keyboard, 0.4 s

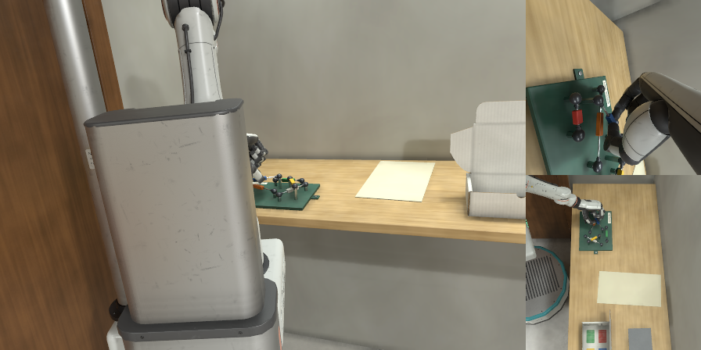R -49 446 1304, 55 83 11, -14 -3 99, 0, tips 23 52 154, 26 80 157, 9 64 89, -15 61 79, -31 59 72. Camera 496, -3 31 95, 99 11 0

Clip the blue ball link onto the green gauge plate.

> r2 thumb -5 -28 14 index -6 27 18
